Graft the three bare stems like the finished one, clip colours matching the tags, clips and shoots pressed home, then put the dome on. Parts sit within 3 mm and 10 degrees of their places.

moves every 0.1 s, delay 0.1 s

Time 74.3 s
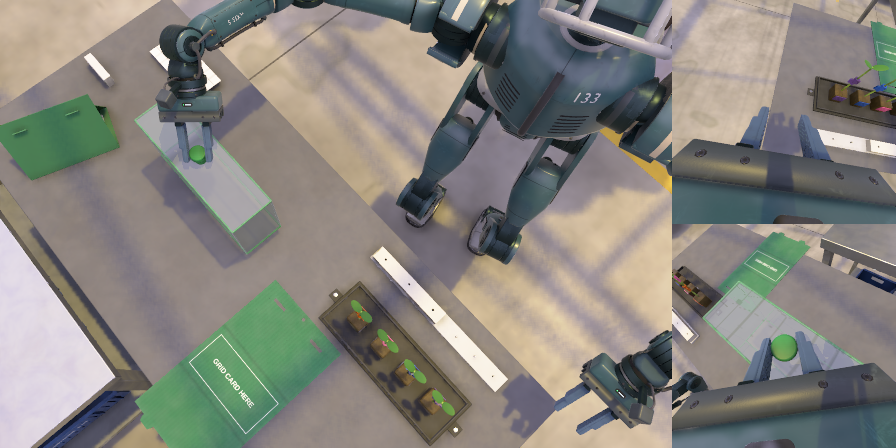C573 R431726355501571430400500498033e483707444 L602746237447571454434500575042e693729300

R500447500
R500446499
R502448498
R510453490
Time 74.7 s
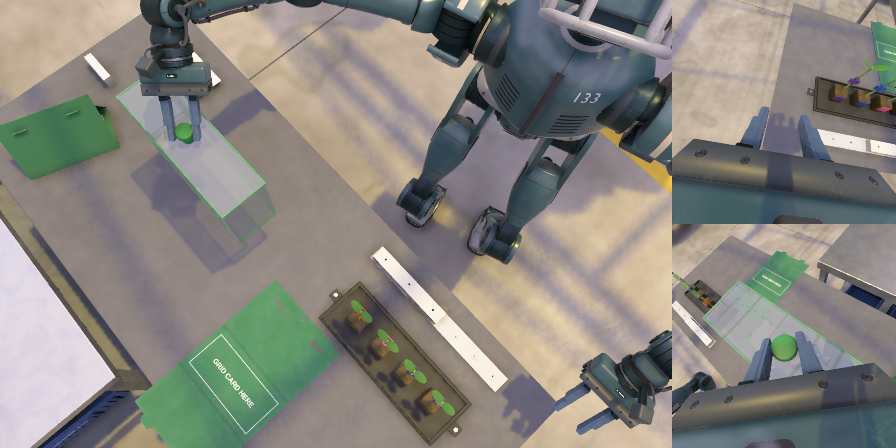C573 R432703355502571430400500498033e483698436 L602746237447571454434500575042e693729300

R519462481
R528478471
R535492465
R538499463
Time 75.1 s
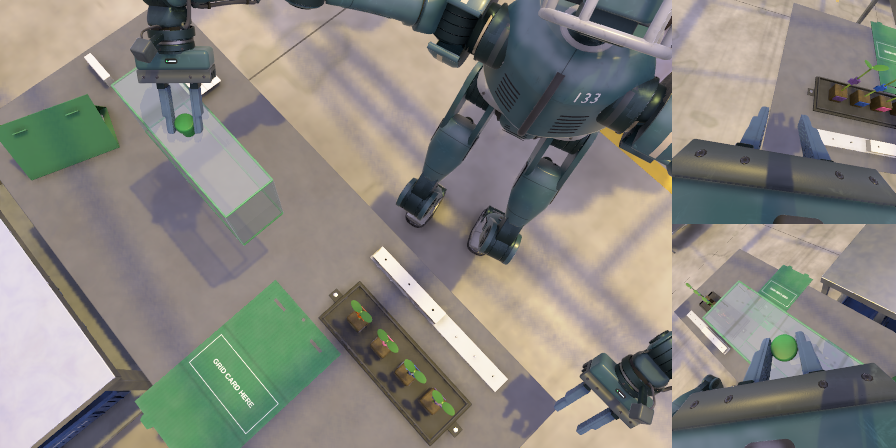C573 R439687348501571430400500498033e484690429 L602746237447571454434500575042e693729300

R538500464500500500500e501497494
R538500463
R537499464
R538499464
